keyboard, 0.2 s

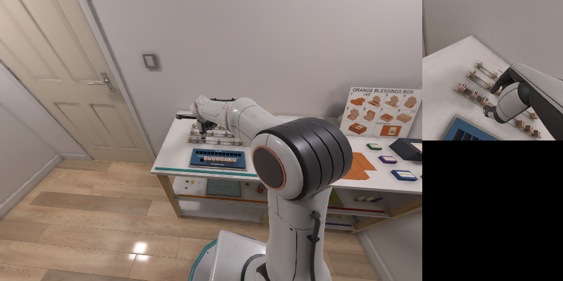R -40 560 621, 1 100 -1, 8 1 100, 23, tips 21 35 177, 21 98 178, 9 62 105, -14 57 93, -30 56 84. Base. Camera 633, 0 70 71, 100 0 0

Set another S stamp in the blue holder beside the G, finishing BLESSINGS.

> f1 w1 x1
